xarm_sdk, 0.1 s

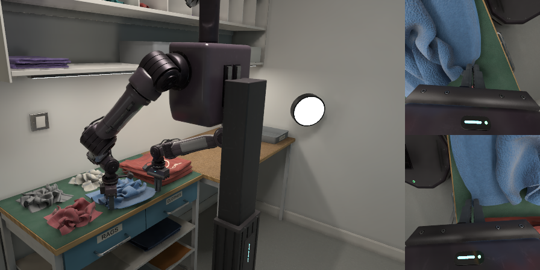R 416 -111 817, 3 0 -100, 99 10 3, 5. L 448 151 816, 3 -2 -100, -81 58 -4, 3. Base. Camera -585 894 1517, 56 -78 -28, -80 -59 3
right.set_servo_cartesian([415.6, -110.6, 816.8, 178.1, 0.2, 95.9])
right.set_gripper_position(36)
left.set_servo_cartesian([447.6, 150.9, 816.2, -177.8, 0.1, -125.5])
left.set_gripper_position(20)
base.move(0.0, 0.0, 0.0)

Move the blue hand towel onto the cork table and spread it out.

right.set_servo_cartesian([416.4, -110.1, 816.5, 177.4, 0.0, 95.2])
right.set_gripper_position(24)
left.set_servo_cartesian([446.6, 153.0, 816.9, -177.5, 0.0, -123.5])
left.set_gripper_position(0)
base.move(0.0, 0.1, 0.0)
